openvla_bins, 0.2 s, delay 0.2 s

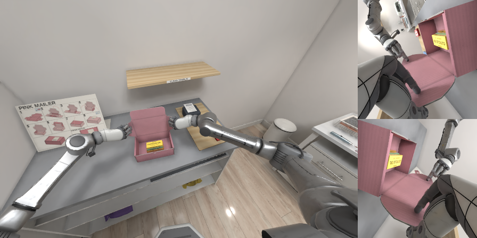R -37 8 745, -51 -27 82, -84 37 -40, 17, tips 14 26 135, 16 71 136, 7 47 80, -11 43 71. L -306 52 695, 7 -38 92, -100 -6 6, 16, tips 15 -27 135, 17 -71 135, 7 -47 80, -11 -43 71. Base. Head -7 42. Camera 681, 0 -74 -68

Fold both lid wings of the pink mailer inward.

128 128 127 128 134 133 5 128 130 128 128 128 128 128 128 128 128 128 128 128 127 127 129 123 124 0 128 124 127 129 131 127 128 128 126 128 128 126 128 128 128 128 128
